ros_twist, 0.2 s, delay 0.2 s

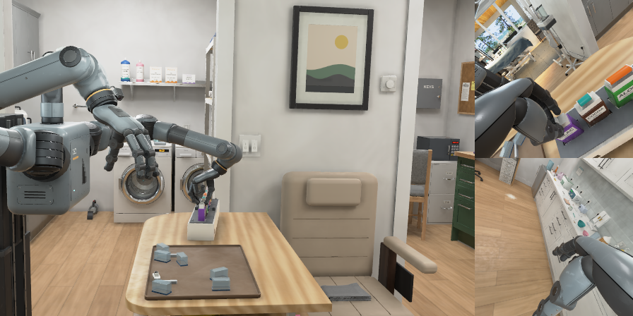R 349 -453 1261, 0 1 -100, 83 -56 0, 96, tips 17 -13 122, 29 106 123, 6 107 125, -18 107 121. L 486 399 1007, -3 0 -100, 100 -7 -3, 16, tips 16 -29 124, 25 -62 125, 6 -62 124, -14 -43 57. Base. Camera 520 -1507 1424, 5 99 -13, 100 -5 3

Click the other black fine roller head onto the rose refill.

right_twist: {linear: {x: 0.000, y: 0.000, z: 0.000}, angular: {x: 0.00, y: 0.00, z: 0.00}}
right_gripper: {position: 0.096}
right_thumb: {thumb_x: 0.000, thumb_y: 0.000, thumb_z: 0.000}
right_index: {index_x: 0.000, index_y: 0.000, index_z: 0.000}
right_middle: {middle_x: 0.000, middle_y: 0.000, middle_z: 0.000}
right_ring: {ring_x: 0.000, ring_y: 0.000, ring_z: 0.000}
left_twist: {linear: {x: -0.061, y: -0.226, z: 0.020}, angular: {x: -0.02, y: 0.03, z: 0.16}}
left_gripper: {position: 0.027}
left_thumb: {thumb_x: 0.005, thumb_y: 0.000, thumb_z: 0.000}
left_index: {index_x: -0.004, index_y: -0.005, index_z: 0.000}
left_middle: {middle_x: 0.000, middle_y: 0.000, middle_z: 0.000}
left_ring: {ring_x: 0.000, ring_y: 0.006, ring_z: 0.022}
cmd_vel: {linear: {x: 0.000, y: 0.000}, angular: {z: 0.00}}
